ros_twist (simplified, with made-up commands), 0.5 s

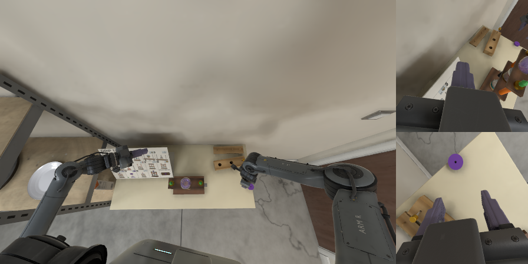R 332 -273 161, -8 -26 -96, -96 29 0, 64. L 350 318 372, 56 -66 -50, -77 -64 0, 0. Base. Head 11 66. Camera 218 11 1037, 40 8 -91, 19 -98 0

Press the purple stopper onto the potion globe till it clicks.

right_twist: {linear: {x: -0.007, y: -0.119, z: -0.165}, angular: {x: -0.12, y: 0.06, z: -0.53}}
right_gripper: {position: 0.064}
left_twist: {linear: {x: 0.000, y: 0.000, z: 0.000}, angular: {x: 0.00, y: 0.00, z: 0.00}}
left_gripper: {position: 0.000}
cmd_vel: {linear: {x: 0.000, y: 0.000}, angular: {z: 0.000}}
head: {pan: 0.00, tilt: 0.00}
